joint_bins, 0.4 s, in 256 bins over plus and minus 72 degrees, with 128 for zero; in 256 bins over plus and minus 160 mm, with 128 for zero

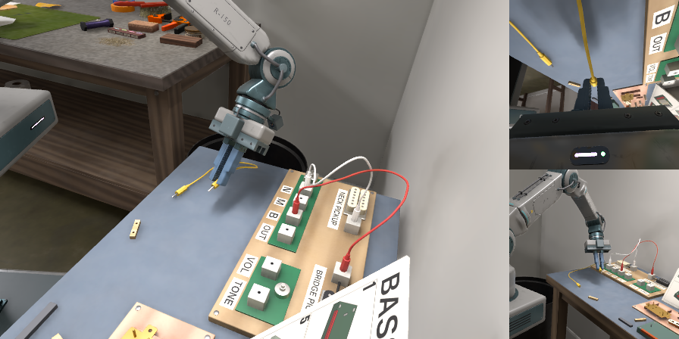R joints -4 57 3 73 -28 80 -33, 607 -44 83, -37 -47 -80, 78 -63 1, 10. Torso joints 547. Camera 660 -571 474, 2 82 -57, 100 2 7

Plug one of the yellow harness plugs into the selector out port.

156 109 139 143 158 86 133 0 128
